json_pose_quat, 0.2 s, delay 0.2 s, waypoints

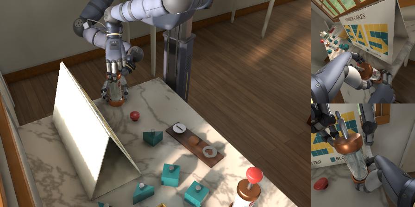R 478 94 18, 51 55 -67, 76 -64 5, 59, tips 15 9 124, 24 83 125, 7 83 125, -10 43 56, -22 42 51. L 479 96 146, 0 -1 -100, -71 -70 1, 68, tips 15 -5 124, 24 -88 125, 6 -88 125, -10 -41 66, -21 -39 60. Base. Camera 1091 816 787, -59 -48 -65, -63 77 0
{"right": {"position": [0.478, 0.094, 0.018], "rotation": [0.150, -0.823, -0.394, -0.379], "gripper": 0.059, "thumb": [0.015, 0.009, 0.124], "index": [0.024, 0.083, 0.125], "middle": [0.007, 0.083, 0.125], "ring": [-0.010, 0.043, 0.056], "little": [-0.022, 0.042, 0.051]}, "left": {"position": [0.479, 0.096, 0.146], "rotation": [0.005, 0.923, -0.386, 0.004], "gripper": 0.068, "thumb": [0.015, -0.005, 0.124], "index": [0.024, -0.088, 0.125], "middle": [0.006, -0.088, 0.125], "ring": [-0.010, -0.041, 0.066], "little": [-0.021, -0.039, 0.060]}, "base": [0.000, 0.000, 0.000]}

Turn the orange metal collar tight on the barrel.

{"right": {"position": [0.477, 0.094, 0.018], "rotation": [0.150, -0.823, -0.395, -0.380], "gripper": 0.044, "thumb": [0.018, 0.041, 0.119], "index": [0.022, 0.067, 0.123], "middle": [0.006, 0.069, 0.122], "ring": [-0.010, 0.042, 0.056]}, "left": {"rotation": [-0.002, 0.999, -0.042, -0.002], "gripper": 0.069, "index": [0.024, -0.089, 0.125], "ring": [-0.010, -0.041, 0.065]}}
